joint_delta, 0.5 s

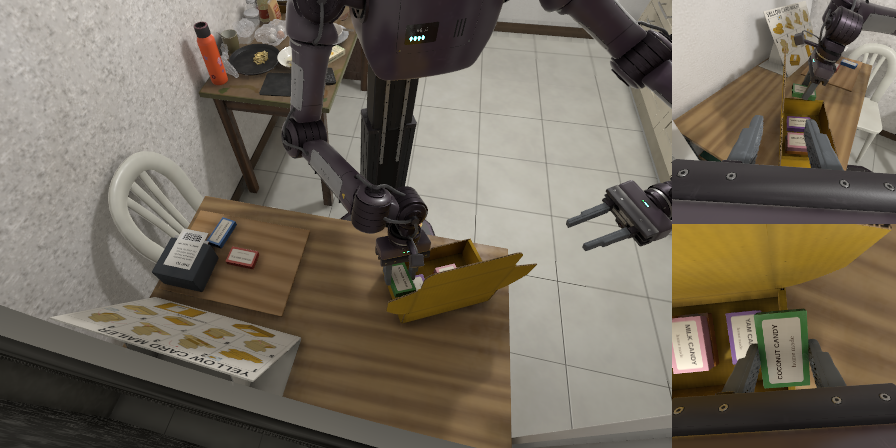R joints 10 14 -20 97 -72 -80 91, 466 -128 121, 27 -4 -96, 4 -100 5, 49. L joints 39 47 -30 70 -83 32 9, 526 195 300, 5 -93 -37, -100 -5 -1, 44. Torso joints 909. Base. Camera 804 -309 906, -55 6 -83, 18 98 -5

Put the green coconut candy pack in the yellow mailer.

R575459396324621562451490 L499500501502501499502500 B500500500
